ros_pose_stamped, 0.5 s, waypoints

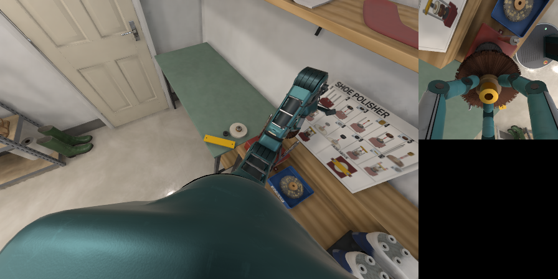R 549 -209 315, 0 1 -100, -71 71 1, 36, tips 0 -26 152, 23 13 152, -24 14 152. Camera 95 17 800, 49 14 -86, 27 -96 0
pose: {position: {x: 0.5491, y: -0.2094, z: 0.3148}, orientation: {x: 0.382, y: -0.924, z: -0.004, w: 0.000}}
gripper: {position: 0.0363}
thumb: {thumb_x: 0.0000, thumb_y: -0.0255, thumb_z: 0.1515}
index: {index_x: 0.0231, index_y: 0.0133, index_z: 0.1520}
middle: {middle_x: -0.0235, middle_y: 0.0136, middle_z: 0.1521}

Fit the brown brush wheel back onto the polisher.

pose: {position: {x: 0.5467, y: -0.2100, z: 0.2335}, orientation: {x: 0.374, y: -0.927, z: 0.000, w: 0.000}}
gripper: {position: 0.0215}
thumb: {thumb_x: 0.0000, thumb_y: -0.0124, thumb_z: 0.1464}
index: {index_x: 0.0048, index_y: 0.0024, index_z: 0.1431}
middle: {middle_x: -0.0046, middle_y: 0.0026, middle_z: 0.1432}
